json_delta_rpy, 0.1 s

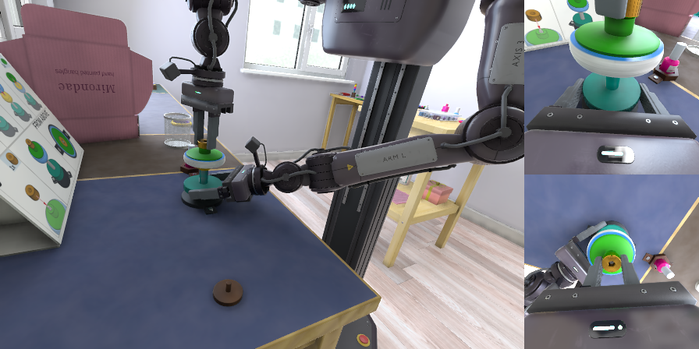R 443 -127 988, 1 0 -100, 26 -97 0, 30. L 442 -126 877, 60 -74 -31, -78 -63 0, 90. Base. Camera 720 385 1173, -61 -68 -40, -77 62 12

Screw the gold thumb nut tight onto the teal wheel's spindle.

{"right": {"rotation": {"roll": 0.0, "pitch": 0.0, "yaw": -11.4}, "grip": 0.22}, "left": {"grip": 0.76}}
